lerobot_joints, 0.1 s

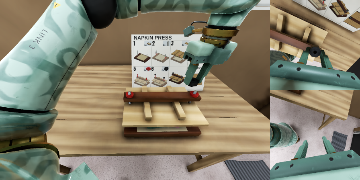R joints 144 101 -83 141 155 -118 20, 363 -341 148, 34 25 -91, 87 -45 20, 50. L joints 145 9 -109 74 162 -108 139, 564 26 176, 0 1 -100, 71 -70 -1, 36. Torso joints 141. Base. Head 34 41. Camera 234 47 358, 62 43 -66, 57 -82 0
{"right_j1.pos": 144.1, "right_j2.pos": 101.2, "right_j3.pos": -83.1, "right_j4.pos": 140.7, "right_j5.pos": 155.1, "right_j6.pos": -117.5, "right_j7.pos": 20.2, "right_grip.pos": 46, "left_j1.pos": 145.5, "left_j2.pos": 8.6, "left_j3.pos": -109.3, "left_j4.pos": 74.4, "left_j5.pos": 162.4, "left_j6.pos": -108.4, "left_j7.pos": 139.1, "left_grip.pos": 33, "t1.pos": 141.0, "forward.pos": 0.0, "left.pos": 0.0, "turn_left.pos": 0.0, "pan.pos": 34.4, "tilt.pos": 41.3}

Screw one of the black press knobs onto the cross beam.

{"right_j1.pos": 144.1, "right_j2.pos": 101.2, "right_j3.pos": -83.1, "right_j4.pos": 140.7, "right_j5.pos": 155.1, "right_j6.pos": -117.5, "right_j7.pos": 20.2, "right_grip.pos": 46, "left_j1.pos": 145.2, "left_j2.pos": 7.7, "left_j3.pos": -109.2, "left_j4.pos": 73.3, "left_j5.pos": 162.6, "left_j6.pos": -107.9, "left_j7.pos": 139.6, "left_grip.pos": 24, "t1.pos": 141.0, "forward.pos": 0.0, "left.pos": 0.1, "turn_left.pos": 0.0, "pan.pos": 34.3, "tilt.pos": 41.3}
